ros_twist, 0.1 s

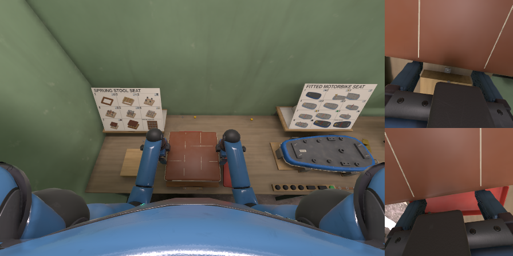R 409 -167 145, -1 6 -100, 100 -1 -1, 94. L 414 162 147, 0 -6 -100, -100 1 0, 94. Base. Head 0 58. Camera 100 0 946, 53 0 -85, 0 -100 0

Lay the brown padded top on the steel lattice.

right_twist: {linear: {x: 0.002, y: 0.005, z: 0.003}, angular: {x: 0.00, y: 0.00, z: 0.00}}
right_gripper: {position: 0.094}
left_twist: {linear: {x: 0.000, y: 0.000, z: 0.000}, angular: {x: 0.00, y: 0.00, z: 0.00}}
left_gripper: {position: 0.094}
cmd_vel: {linear: {x: 0.000, y: 0.000}, angular: {z: 0.00}}
head: {pan: 0.00, tilt: 0.00}
